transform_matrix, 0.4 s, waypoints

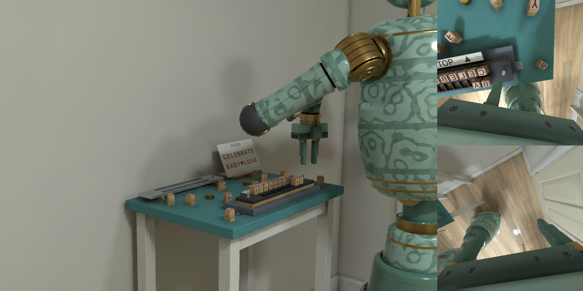R 339 -458 342, 0 0 -100, 0 -100 0, 110. L 334 107 100, 0 0 -100, -21 -98 0, 30. Base. Camera -804 1380 438, 77 -61 -17, -62 -78 1
right matrix: 1.000 0.004 0.001 0.339 0.004 -1.000 -0.003 -0.458 0.001 0.003 -1.000 0.342; gripper: 0.110
left matrix: 0.977 -0.212 -0.003 0.334 -0.212 -0.977 0.002 0.107 -0.003 -0.001 -1.000 0.100; gripper: 0.030
base: 0.000 0.000 0.000

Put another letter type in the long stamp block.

right matrix: 1.000 0.004 0.001 0.339 0.004 -1.000 -0.002 -0.458 0.001 0.002 -1.000 0.342
left matrix: 0.832 0.555 0.001 0.350 0.555 -0.832 -0.001 0.049 0.000 0.001 -1.000 0.099
